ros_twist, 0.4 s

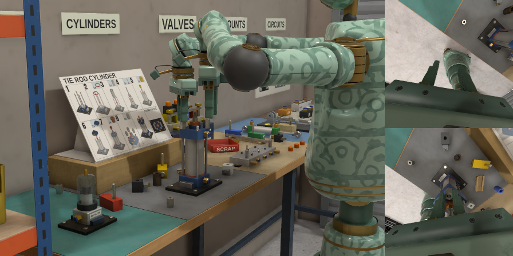R 522 53 225, 0 1 -100, 65 -76 0, 17. L 367 264 284, 0 -1 -100, 12 -99 1, 44. Base. Camera -17 1530 506, 32 -93 -20, -95 -33 0

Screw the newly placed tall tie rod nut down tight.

right_twist: {linear: {x: 0.001, y: 0.001, z: 0.000}, angular: {x: -0.01, y: 0.00, z: -1.91}}
right_gripper: {position: 0.007}
left_twist: {linear: {x: 0.000, y: 0.000, z: 0.000}, angular: {x: 0.00, y: 0.00, z: 0.00}}
left_gripper: {position: 0.044}
cmd_vel: {linear: {x: 0.000, y: 0.000}, angular: {z: 0.000}}
